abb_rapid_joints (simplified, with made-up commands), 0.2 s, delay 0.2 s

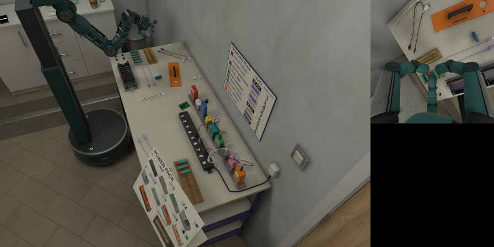R joints 11 30 122 30 -99 159, 558 -21 242, 31 7 -95, -83 -46 -31, 15, tips 0 -16 137, 14 8 137, -14 8 136. Torso joints 704. Base. Camera 193 -1667 1298, 23 60 -77, 94 -35 1
MoveAbsJ [11.1,30.4,122.3,29.7,-98.8,158.7], v10, fine, tool0;
g_MoveTo 15.3;
Set_thumb [0.0,-16.0,136.7];
Set_index [13.7,7.9,136.6];
Set_middle [-13.9,8.0,136.5];
Set_torso [704.4];
Set_base [0.0,0.0,0.0];

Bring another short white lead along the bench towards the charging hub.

MoveAbsJ [4.1,38.6,104.3,27.1,-86.8,158.5], v400, fine, tool0;
g_MoveTo 15.5;
Set_thumb [0.0,-16.1,136.7];
Set_index [13.8,8.2,136.9];
Set_middle [-14.6,7.7,136.9];
